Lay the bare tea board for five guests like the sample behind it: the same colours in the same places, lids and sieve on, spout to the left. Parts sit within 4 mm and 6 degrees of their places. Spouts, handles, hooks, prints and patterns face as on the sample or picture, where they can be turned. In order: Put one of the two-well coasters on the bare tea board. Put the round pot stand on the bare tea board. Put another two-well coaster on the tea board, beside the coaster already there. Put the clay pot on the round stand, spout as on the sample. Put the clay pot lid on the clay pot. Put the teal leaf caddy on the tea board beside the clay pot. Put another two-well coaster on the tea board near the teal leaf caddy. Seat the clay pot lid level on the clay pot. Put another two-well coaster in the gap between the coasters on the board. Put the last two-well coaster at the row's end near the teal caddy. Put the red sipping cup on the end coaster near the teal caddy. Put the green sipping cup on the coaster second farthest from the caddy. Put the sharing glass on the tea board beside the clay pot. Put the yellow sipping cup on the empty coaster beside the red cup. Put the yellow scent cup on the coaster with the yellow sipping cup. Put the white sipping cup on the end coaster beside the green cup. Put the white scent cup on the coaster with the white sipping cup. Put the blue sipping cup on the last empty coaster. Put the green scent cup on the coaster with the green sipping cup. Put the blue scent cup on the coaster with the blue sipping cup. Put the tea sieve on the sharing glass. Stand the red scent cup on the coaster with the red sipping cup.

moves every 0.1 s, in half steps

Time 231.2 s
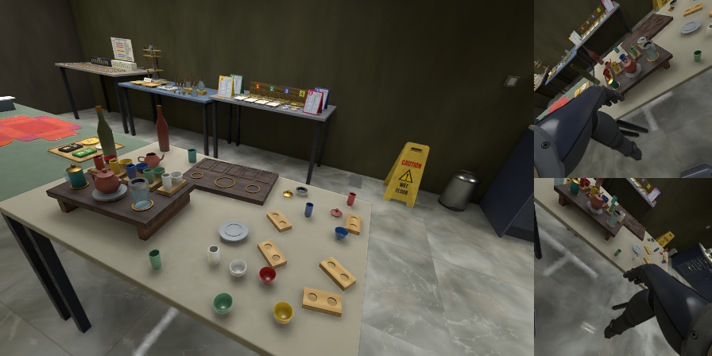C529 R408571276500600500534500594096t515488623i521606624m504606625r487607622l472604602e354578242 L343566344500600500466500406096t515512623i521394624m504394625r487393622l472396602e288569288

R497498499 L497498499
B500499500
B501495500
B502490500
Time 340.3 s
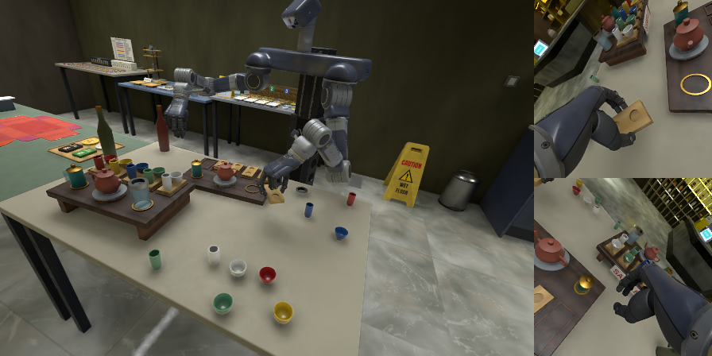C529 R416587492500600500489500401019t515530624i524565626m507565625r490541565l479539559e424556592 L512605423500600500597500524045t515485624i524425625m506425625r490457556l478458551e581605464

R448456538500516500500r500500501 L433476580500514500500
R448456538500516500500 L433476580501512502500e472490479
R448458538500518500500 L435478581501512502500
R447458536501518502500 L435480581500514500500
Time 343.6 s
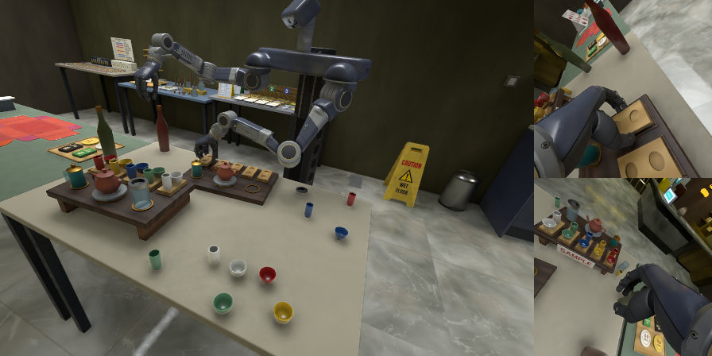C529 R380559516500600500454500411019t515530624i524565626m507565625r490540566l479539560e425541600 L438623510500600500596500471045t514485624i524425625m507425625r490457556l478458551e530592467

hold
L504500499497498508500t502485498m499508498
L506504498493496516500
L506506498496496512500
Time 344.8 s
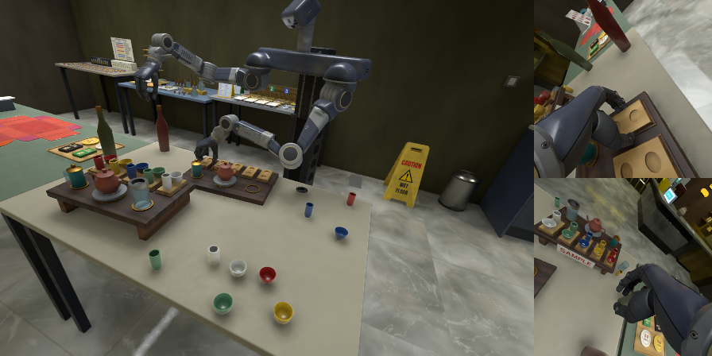C529 R380559516500600500454500411019t515530624i524565626m507565625r490540566l479539560e425541600 L439626510497600498596502473045t515485624i524425625m506425625r490457556l478458551e532594468

L502498499
L503498501500500500500
hold
Lt501488498i500504499m500506498
Lt500496500i500501500m500502500
Lt500501500i500499500m500499500
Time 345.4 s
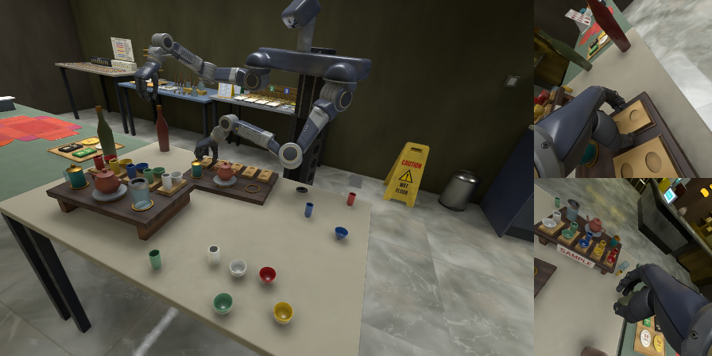C529 R380559516500600500454500411019t515530624i524565626m507565625r490540566l479539560e425541600 L438626510498600498596502473046t515485624i524425625m506425625r490457556l478458551e532594468

Lt500502500i500498500m500498500
L502500499t500503500i500497500m500497500
Lt500504500i500496500m500496500
Lt500506500i500492500m500492500r500502503l501502502
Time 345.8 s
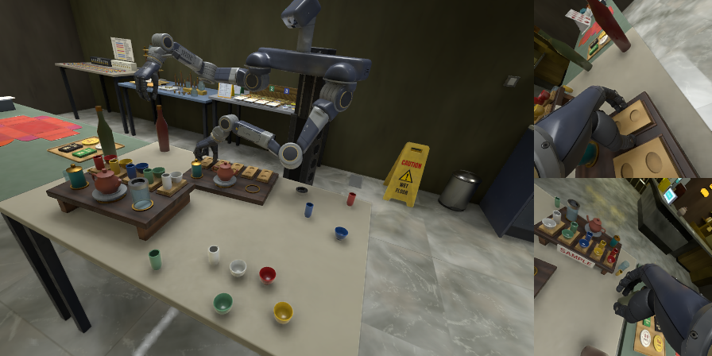C529 R380559516500600500454500411019t515530624i524565626m507565625r490540566l479539560e425541600 L438626510498600498596502473055t514490625i524420625m506420625r490457556l478458551e532594468

Lt501503500r500503504l500501503
Lr500502506l501502505
Ll500501503
L503494501l501502503
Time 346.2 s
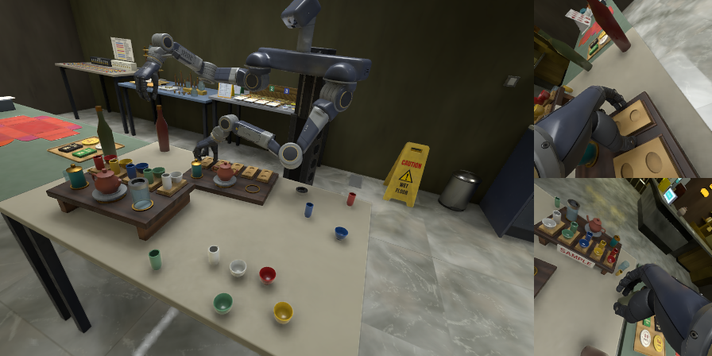C529 R380559516500600500454500411019t515530624i524565626m507565625r490540566l479539560e425541600 L438626510498600498596502473063t515492624i524415625m506415625r490460562l478460556e532594468

L503470501502498499500r500500502l500501503
L505440496503494497500r500500502
L510418483503488497500r500500502
L518410465501484497500r500500502l500500501
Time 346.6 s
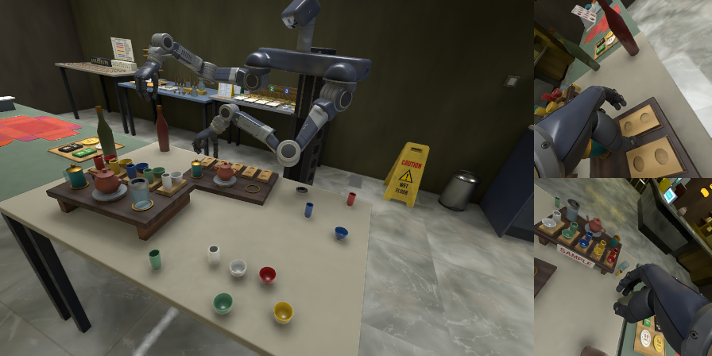C529 R380559516500600500454500411019t515530624i524565626m507565625r490540566l479539560e425541600 L439615508499600500598501478063t515492624i524415625m506415625r490460565l478461559e529591466

L529418441500482500500e502480467
L539434424500480500500e517488461
R504496499 L544454414499480498500e529498465
L546468409499480498500e537504468
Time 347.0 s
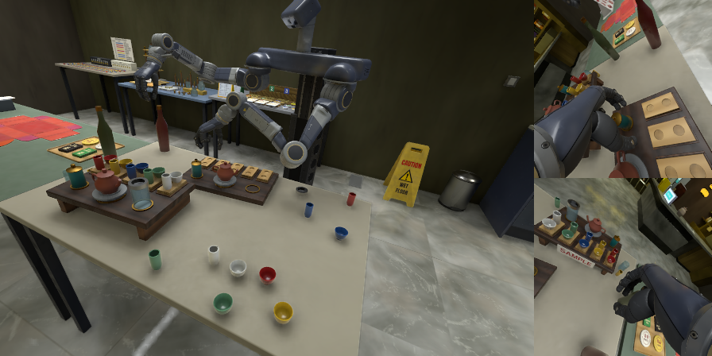C529 R380559516500600500454500411019t515530624i524565626m507565625r490540566l479539560e425540600 L446600492500600500600500493063t515492624i524415625m506415625r490460566l478461559e533588459

L546480404500480500500
L548490404500480500500
L548498404499480498500
L548502404499482498500
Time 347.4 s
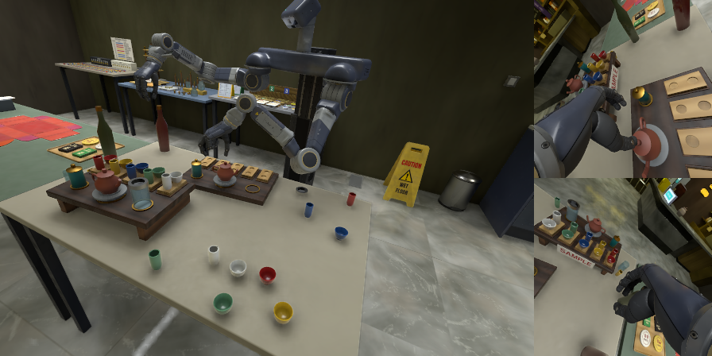C529 R380559516500600500454500411019t515530624i524565626m507565625r490540566l479539560e425540600 L458598468500600500599500510063t515492624i524415625m506415625r490460566l478461559e544592454

L548504404500482500500
L548508404500480500500
L548512404500480500500e548508490
L548514404500480500500
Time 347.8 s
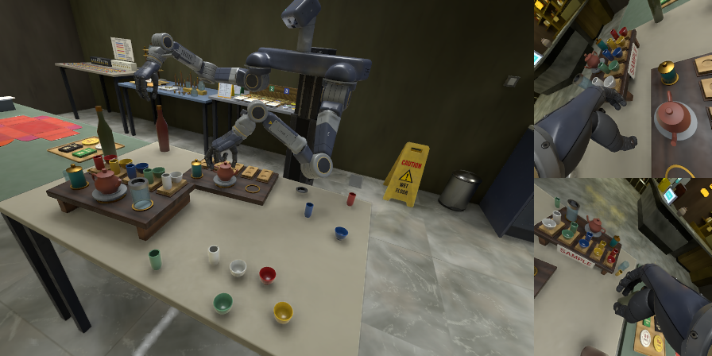C529 R380559516500600500454500411019t515530624i524565626m507565625r490540566l479539560e425540600 L467600449499600501597500523063t515492624i524415625m506415625r490460566l478461559e555595452

L546516404499480498500
L546518404497480499500
L546518404498480501500
L548518404500480500500
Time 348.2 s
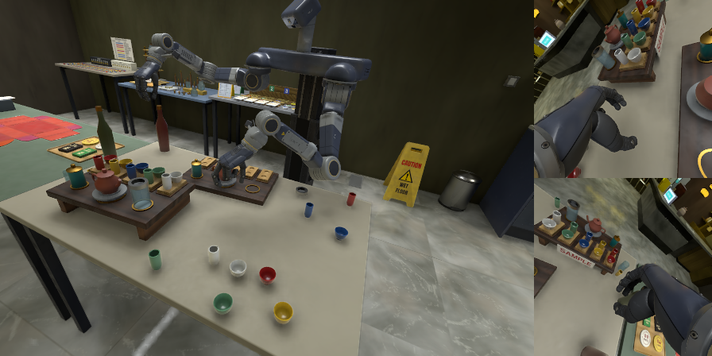C529 R380559516500600500454500411019t515530624i524565626m507565625r490540566l479539560e425540600 L478604425500600500592500539063t515492624i524415625m506415625r490460566l478461559e563597452

L549518406500482500500
L547520406498482501500
L546520404498480501500e523494489
L546520404500480500500
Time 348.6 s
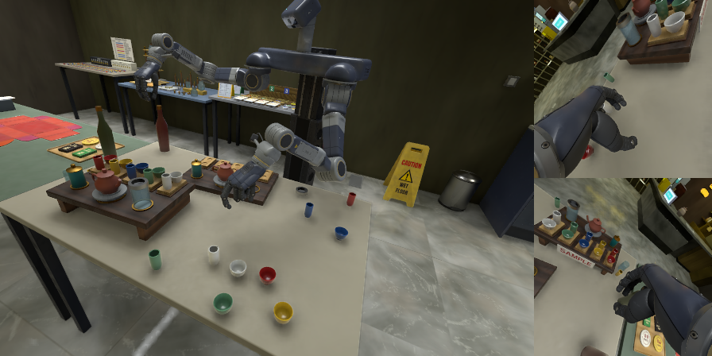C529 R380559516500600500454500411019t515530624i524565626m507565625r490540566l479539560e425541600 L488609404500600500585500553063t515492624i524415625m506415625r490460566l478461559e569596450

L547520406500480500500
L547520406498480501500
L549520406498480501500
L547520406500480500500
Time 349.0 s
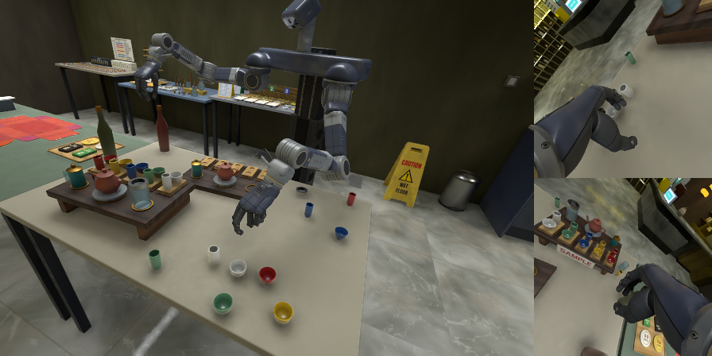C529 R380559516500600500454500411019t515530624i524565626m507565625r490540566l479539560e425541600 L498614382500600501576500565063t515492624i524415625m506415625r490460566l478461559e571594447

L547522406498480501500
L545522407498480501500
L542520415498482501500
L536520428497486499500e498470473
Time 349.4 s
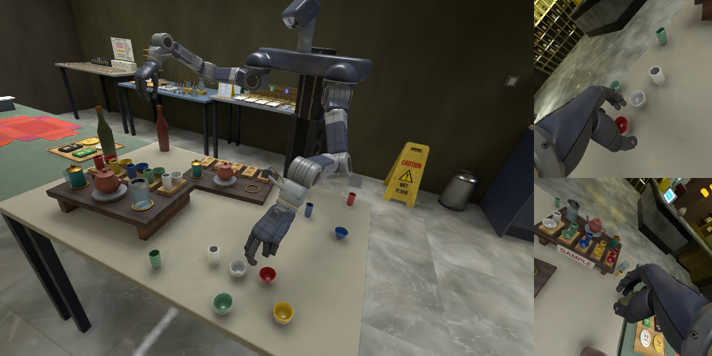C529 R380559516500600500454500411019t515530624i524565626m507565625r490540566l479539560e425541600 L508619363499600500566500575063t515492624i524415625m506415625r490460566l478461559e571588442

L528520446499488498500
L520516464498492501500
L509508484
L503502497
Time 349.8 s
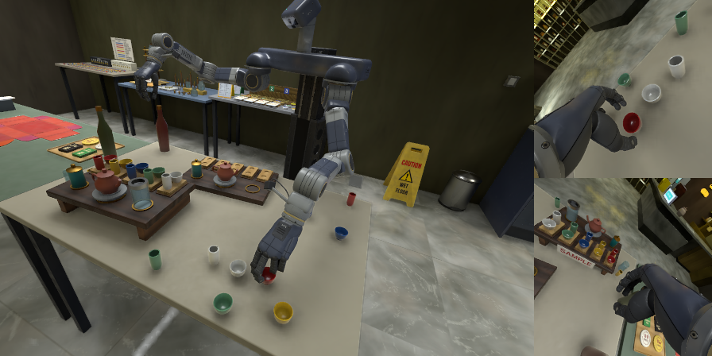C529 R380559516500600500454500411019t515530624i524565626m507565625r490540566l479539560e425541600 L511622355499600500563500578063t515492624i524415625m506415625r490460566l478461559e570585439

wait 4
L503500501
hold
hold
L503498501
hold
L503502501t500496500i500505500m500504500
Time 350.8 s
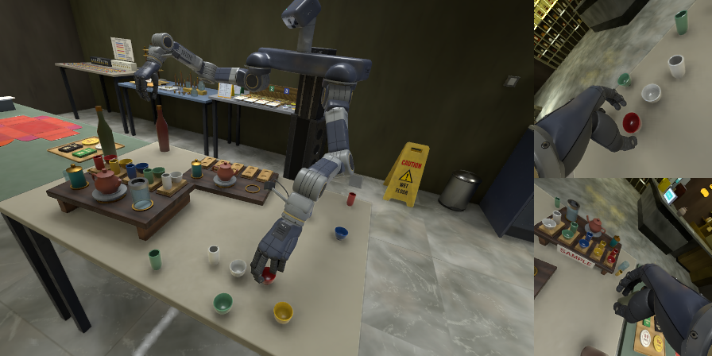C529 R380559516500600500454500411019t515530624i524565626m507565625r490540566l479539560e425541600 L511622356500600500563501578063t515492624i524415625m506415625r490460566l478461559e570585439

L503518501t500488500i500512500m500512500
L503532501502500499500i500512500m500512500
L501530502t500489500i500511500m500512500
L501518502t500492500i500505500m500505500
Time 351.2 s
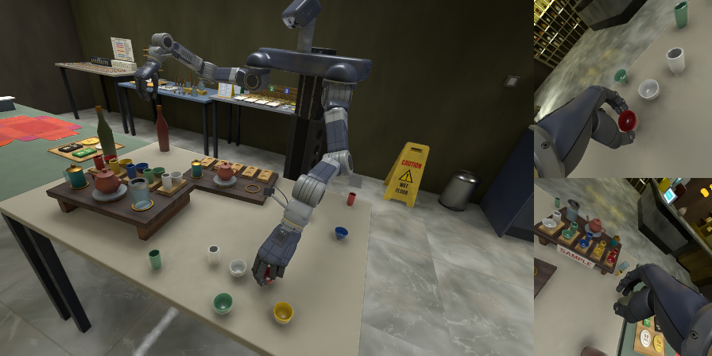C529 R380559516500600500454500411019t515530624i524565626m507565625r490540566l479539560e425541600 L511627355500600500563500578039t515482625i524428625m506427626r490460566l478461559e570586440

Lt500499500i499500500m500500499
Lt501493498i499502499m500502498r500500498l501499499
Lt501488497i499505499m500505498r500500497l501499497
Lt501487498i499507499m500506499r500500497
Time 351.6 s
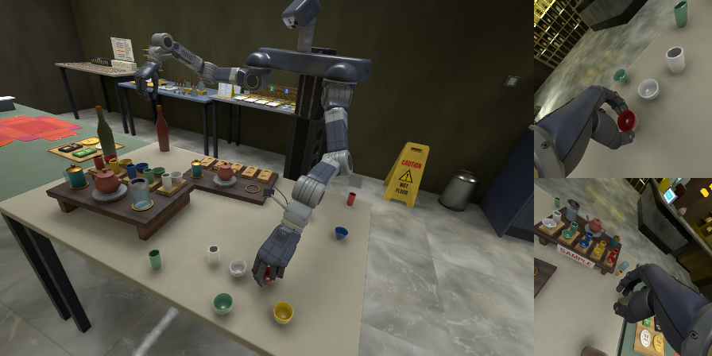C529 R380559516500600500454500411019t515530624i524565626m507565625r490540566l479539560e425541600 L511628355500600500563500578039t515481624i524428625m506428625r490460565l479461559e570586440

Lt501486498i499507499m500507499r500500497l501500498
Lr500500497l500500498
L501502504r500500497l500500498
L499482509500502500500r500500497l500500498
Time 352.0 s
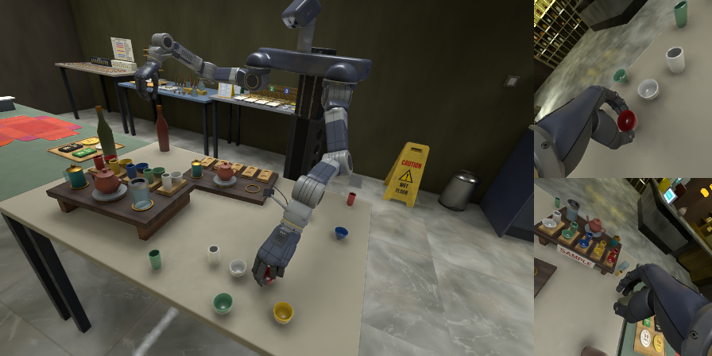C529 R380559516500600500454500411019t515530624i524565626m507565625r490540566l479539560e425541600 L511628356500600500563500578038t515480624i523428625m506428625r490460561l479460555e570586440

L494456522500506500500r500499497l500499498
L482442548500512500500
L471444574500518500500r500499498l500499498
L465450587500522500500
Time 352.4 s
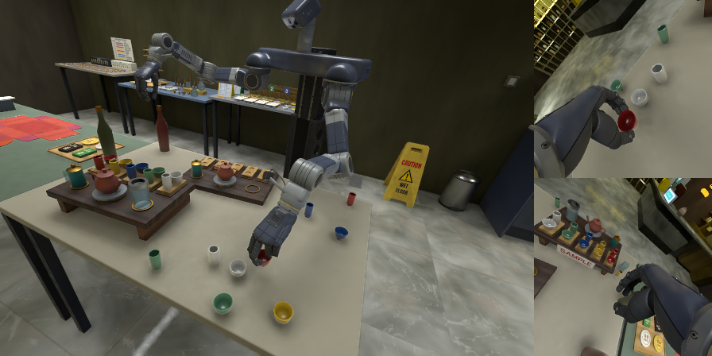C529 R380559516500600500454500411019t515530624i524565626m507565625r490540566l479539560e425541600 L507617365500600500569500572038t515480624i524428625m506428625r490459558l479459552e571588442

L462458590500522500500e503514514
L461466593502520499500r499499499l500499499e501514514
L459470593503520501500e496514512
L458470596503522501500
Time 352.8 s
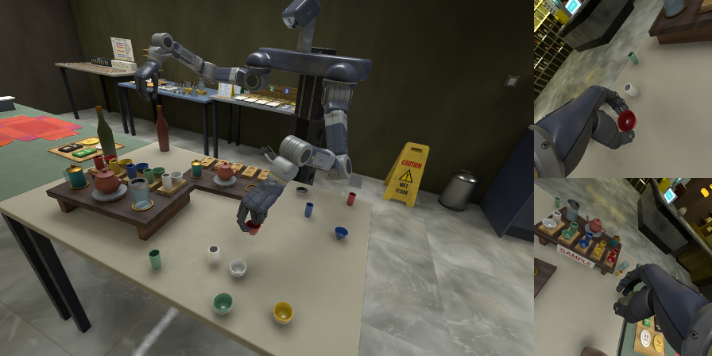C529 R380559516500600500454500411019t515530624i524565626m507565625r490540566l479539560e425541600 L499610383500600500578500562038t515480624i524428625m506428625r490458556l478458551e572592446

L460470595500522500500
L462474594500522500500
L462476594502522499500
L460476595502520499500
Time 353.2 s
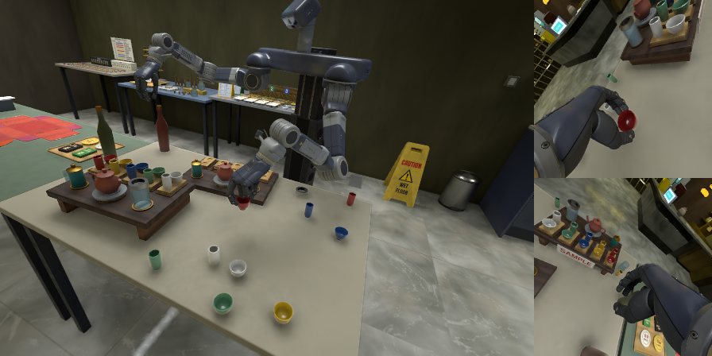C529 R380559516500600500454500411019t515530624i524565626m507565625r490540566l479539560e425541600 L489604406500600500589500546038t515480624i524428625m506428625r490458556l478458551e569595448

L460478595500520500500
L462478594501520502500
L461478593503522501500e475494497
L459480593502522499500e472488494
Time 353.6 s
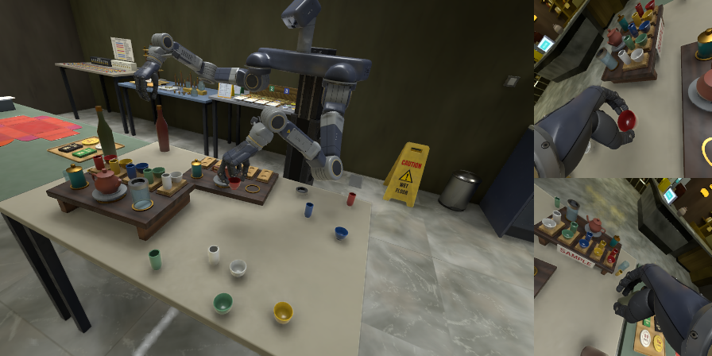C529 R380559516500600500454500411019t515530624i524565626m507565625r490540566l479539560e425541600 L479599428500600500595500531038t515480624i524428625m506428625r490458556l478458551e564595449

L462480594500520500500
L462480594500520500500
L462482594500520500500
L460484595501522502500
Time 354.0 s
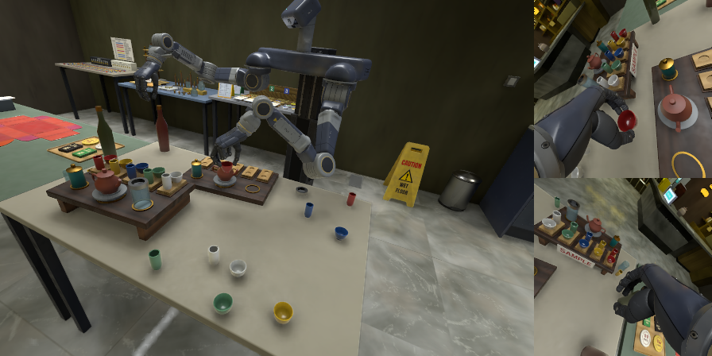C529 R380559516500600500454500411019t515530624i524565626m507565625r490540566l479539560e425540600 L470595449500600499599500516038t515480624i524428625m506428625r490458556l478458551e555593449

L460486595503522501500
L460488595502520499500
L461490597500520500500
L461494597501520502500e451482511
